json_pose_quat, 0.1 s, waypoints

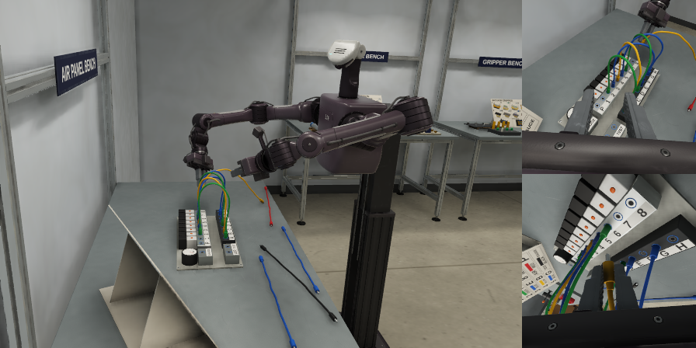R 594 -120 160, -3 66 -75, -74 -52 -42, 12. L 498 311 346, 44 -76 -47, -87 -50 0, 33. Base. Camera 678 1581 742, -18 -94 -30, -98 17 5
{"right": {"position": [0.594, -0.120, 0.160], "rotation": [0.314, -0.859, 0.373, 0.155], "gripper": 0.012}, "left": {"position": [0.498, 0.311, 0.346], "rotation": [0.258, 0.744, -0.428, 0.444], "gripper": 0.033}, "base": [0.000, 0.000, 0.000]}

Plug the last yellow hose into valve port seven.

{"right": {"position": [0.603, -0.101, 0.139], "rotation": [0.297, -0.784, 0.510, 0.191], "gripper": 0.000}, "left": {"rotation": [0.257, 0.744, -0.429, 0.443]}}
